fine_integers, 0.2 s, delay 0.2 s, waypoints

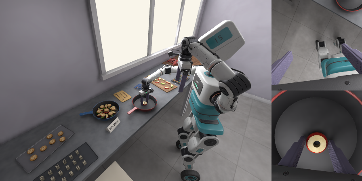R 553 -106 879, 0 1 -100, 71 71 1, 60. L 325 164 1294, 0 0 -100, 0 -100 0, 128. Base. Camera 514 879 1718, 11 -82 -57, -99 -13 0
55321,-10643,87906,-11991,-29031,-99,6022,32549,16369,129416,31413,0,4,12800,0,0,0

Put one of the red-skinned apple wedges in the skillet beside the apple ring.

54565,-11631,92419,-11995,-29036,-110,3722,32550,16369,129419,31415,-1,5,12800,-5,-14,3
